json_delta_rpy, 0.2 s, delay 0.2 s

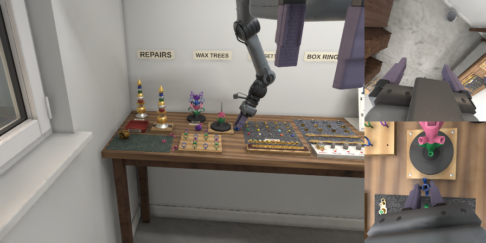R -117 -531 22, 42 -7 -91, -17 -99 0, 26. L 292 448 562, 0 0 -100, 0 -100 0, 94. Base. Camera 514 715 628, -23 -89 -39, -97 25 -1

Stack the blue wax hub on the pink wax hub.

{"right": {"position": {"x": -0.2, "y": 0.3, "z": -0.4}, "grip": 0.18}}
